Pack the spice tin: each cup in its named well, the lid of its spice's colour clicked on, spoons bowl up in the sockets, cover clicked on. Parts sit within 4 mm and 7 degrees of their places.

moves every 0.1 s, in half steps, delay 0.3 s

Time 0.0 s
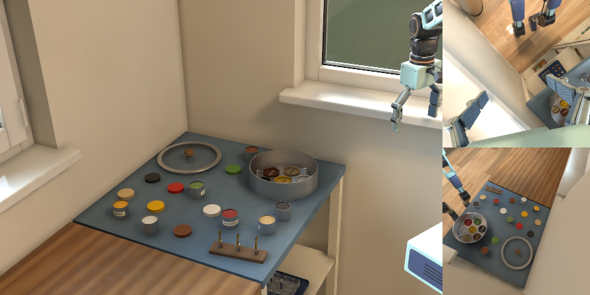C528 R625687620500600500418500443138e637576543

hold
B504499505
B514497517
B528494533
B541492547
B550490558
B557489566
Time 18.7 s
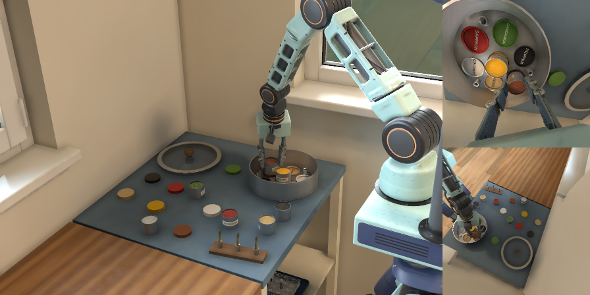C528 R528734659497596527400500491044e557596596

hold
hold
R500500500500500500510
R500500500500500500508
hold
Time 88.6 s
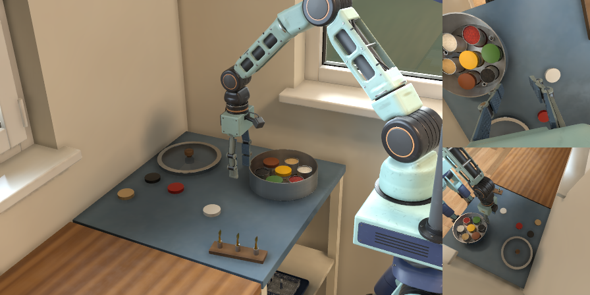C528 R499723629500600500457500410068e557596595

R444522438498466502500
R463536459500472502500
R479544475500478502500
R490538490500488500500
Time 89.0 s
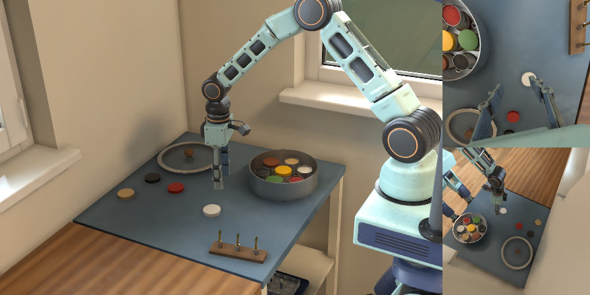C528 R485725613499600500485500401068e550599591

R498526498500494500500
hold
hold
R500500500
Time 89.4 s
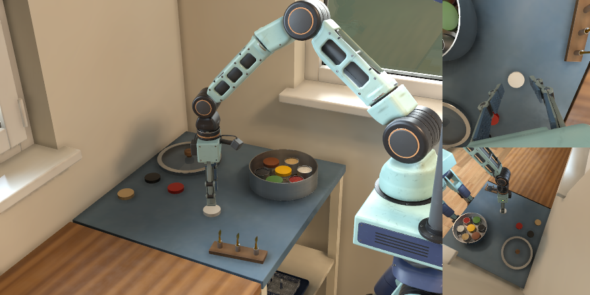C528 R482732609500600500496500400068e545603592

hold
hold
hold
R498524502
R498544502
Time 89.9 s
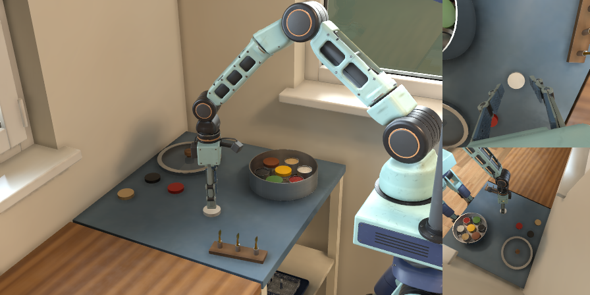C528 R482733609499600500496500400068e545603592

R498548500
R498530500
R500518500
hold
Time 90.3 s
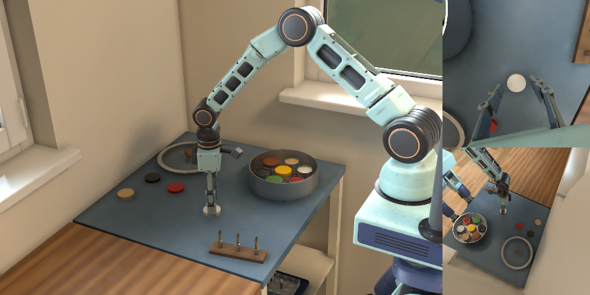C528 R482740610499600500496500400068e542608593

R500502500
R500500500500500500460
R500500500500500500460
R500500500500500500460
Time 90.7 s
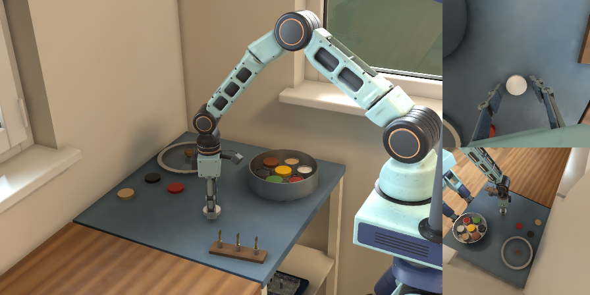C528 R482742610499600500496500400068e541609593

R500500498500500500460
R500500500500500500490
R500500500500500500490
R500494500500500500490
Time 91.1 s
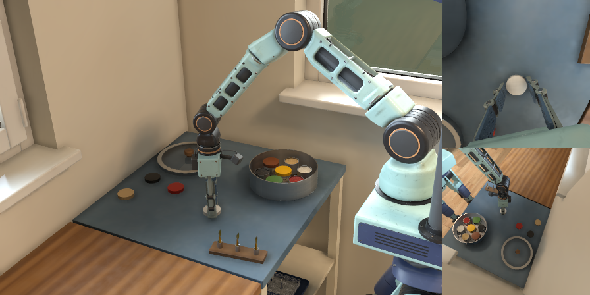C528 R482742610499600500496500400050e541609593

R502468500
R508438504
R528420515
R549424525498498500500
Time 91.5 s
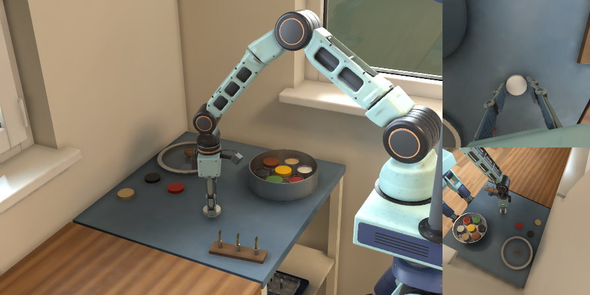C528 R482740610499600500496500400050e542607593

R569446536
R585468542
R593486547500498498500
R593494547
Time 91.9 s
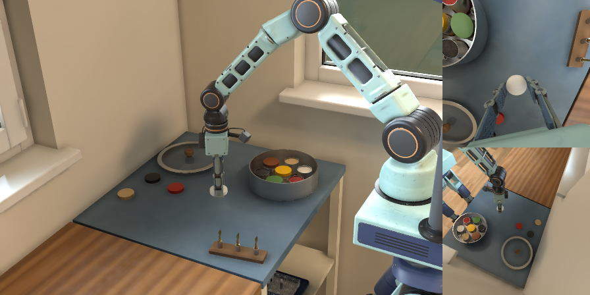C528 R491724615498600500497500400050e554596592

R595496549500498498500
R595496549e560482518
R593496547500498498500
R593496547
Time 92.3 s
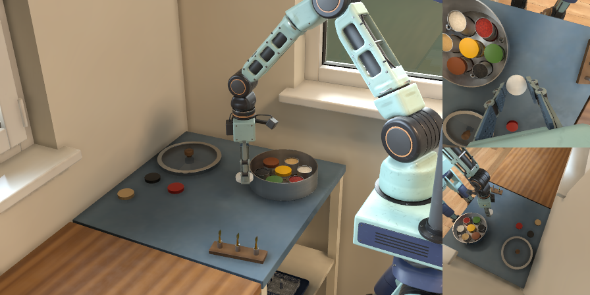C528 R512722625499600500498500400050e567590595

R593496547
R593496547500498500500
R595500547
R589506544
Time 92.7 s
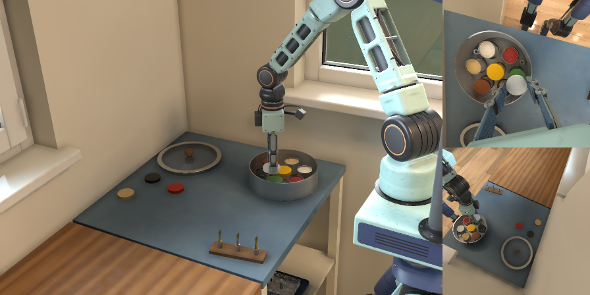C528 R535721637499600500499500400050e579587598

R573518536502498498500
R551528527
R526530515
R508524504
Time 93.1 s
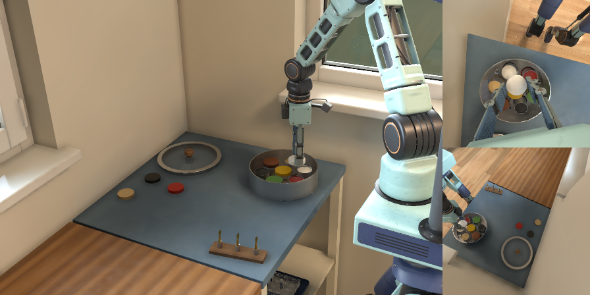C528 R551723645499600500501500400050e588586601

R500512500
hold
hold
hold
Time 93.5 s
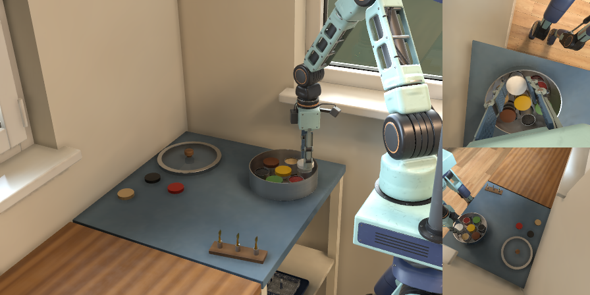C528 R554728647499600501501501400050e588589604

hold
R498510500
R496518500
R498520500
R500516500
R500512500
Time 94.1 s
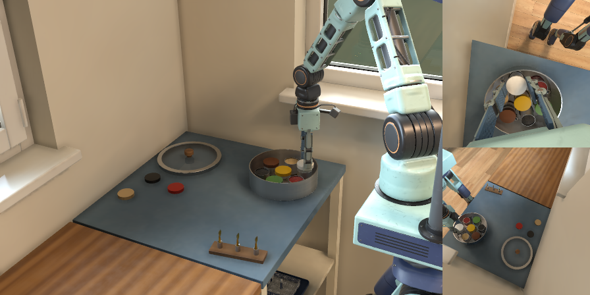C528 R554729647500600501501501400050e587590606

R500508500500500500510
R500504500500500500507
hold
hold
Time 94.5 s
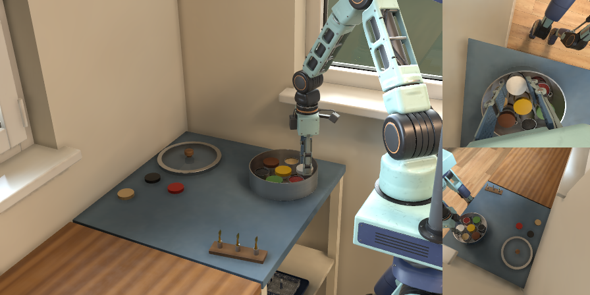C528 R554732647500600501501501400050e587591607

R498498500
R498486500
R500474500
R502480500
hold
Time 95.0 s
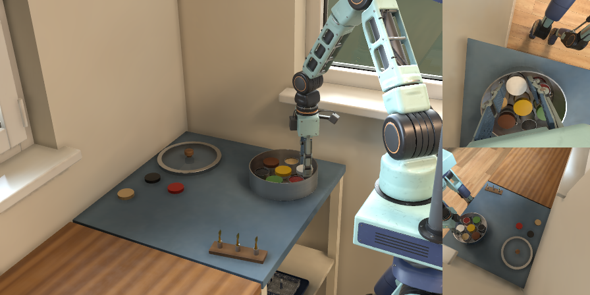C528 R553732647500600501501501400057e587591606

hold
R500500500498500500477
hold
R500500500500500500500
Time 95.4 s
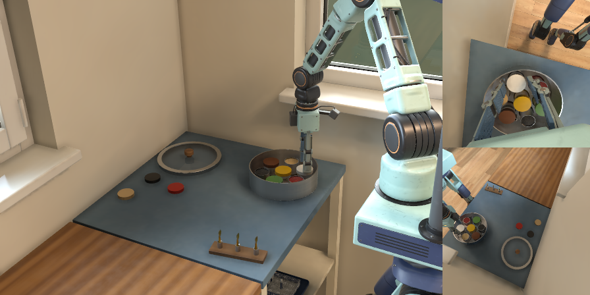C528 R554729647499600501501501400057e588589605

hold
hold
hold
hold
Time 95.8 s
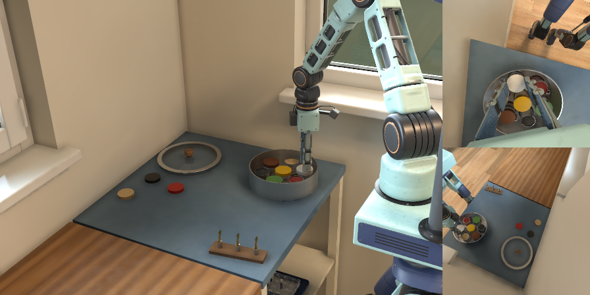C528 R553729647499600500501500400034e588589605

R498508500
R496516500
R498522498
R500524498
R500526496
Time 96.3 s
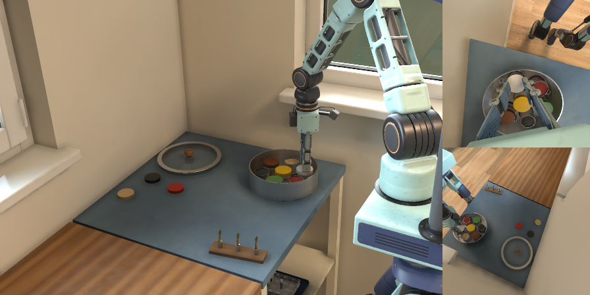C528 R553730647500600500501500400034e587590606

hold
hold
R500500500498500500507
R494476500498502500500
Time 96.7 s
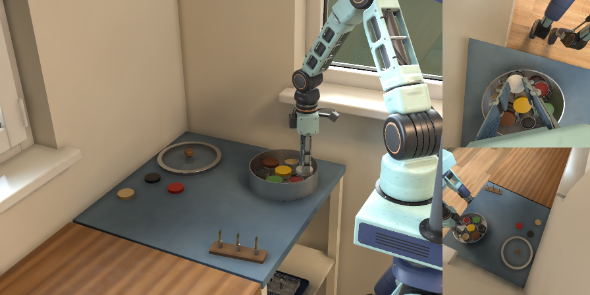C528 R553731647499600501501501400035e587590606

R476454499500506500500
R454446499500512500500
R424470498500518502500
R400492497500522502526
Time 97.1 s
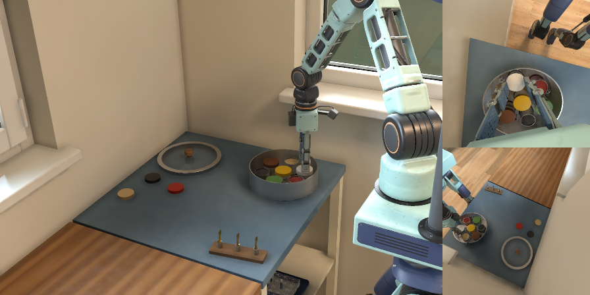C528 R550724647499600501498501400042e587588603

R390504495500524502500
R386508495500524502500
R388510495502524504500
R388510495502524504500
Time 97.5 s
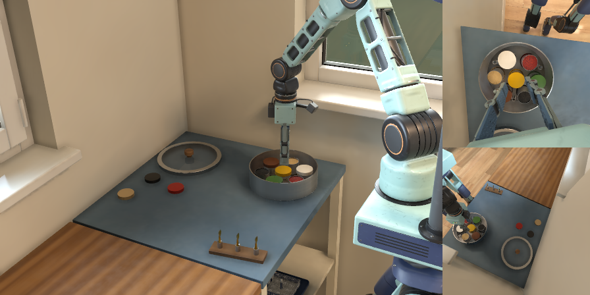C528 R531722646498600500483500401059e577590602

R386508495502524504500
R388510495502522502500
R388510493502522502500
R388510493502524504500
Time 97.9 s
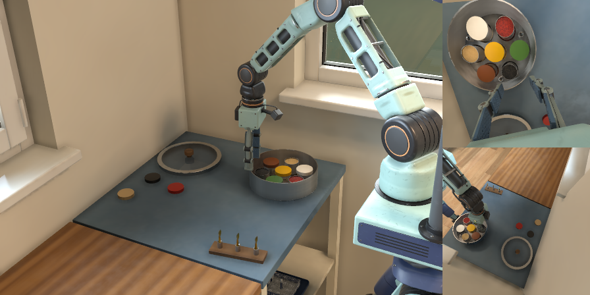C528 R506724645497600501466500406068e562598603

R390510495502524504500
R390510495502522504500
R386510495502522504500
R392512497502522504500
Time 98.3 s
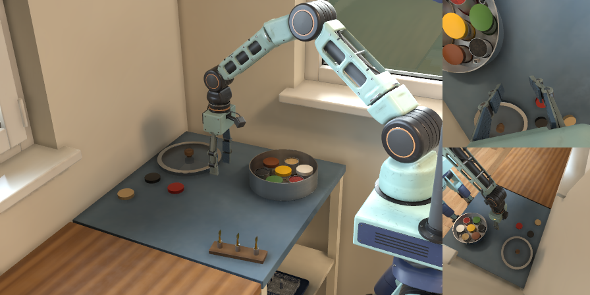C528 R482726643496600502450500414068e547609601

R410514498502520502500
R430518498502516502500
R456520499502510504500
R480518501
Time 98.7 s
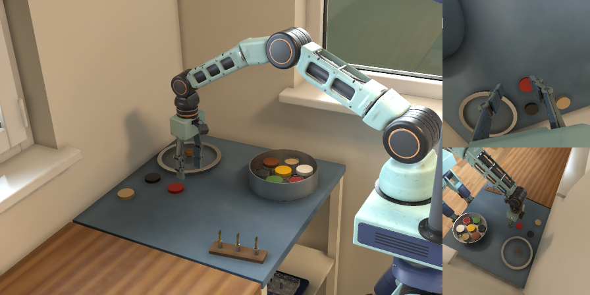C528 R459729641495600504436500423068e534626598

R494508504
R498504500
hold
hold
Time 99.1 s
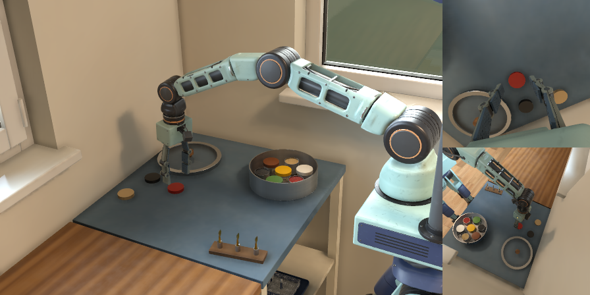C528 R453732641494600504433499426068e530634598

hold
R500524502
R498546502
R498548500
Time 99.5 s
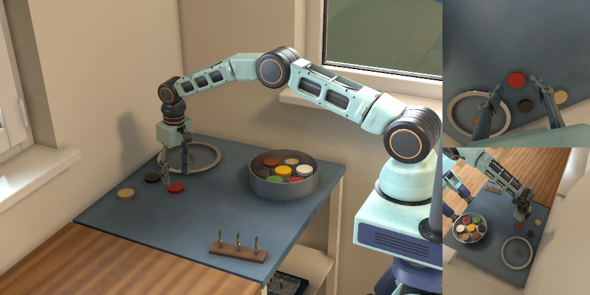C528 R453732641494600505433499426068e530633597

R498532500
R500516500
R500508500
hold
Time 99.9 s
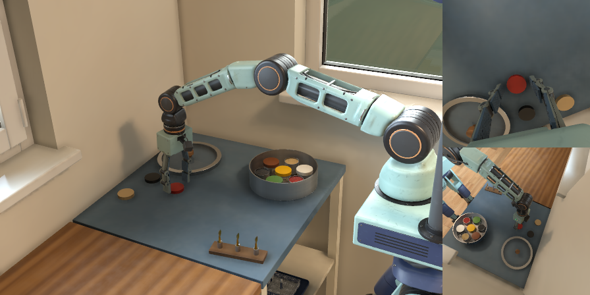C528 R453741641494600505433499426068e529639598

R500500500500500500460
R500500500500500500460
R500500500500500500460
R500500500500500500460
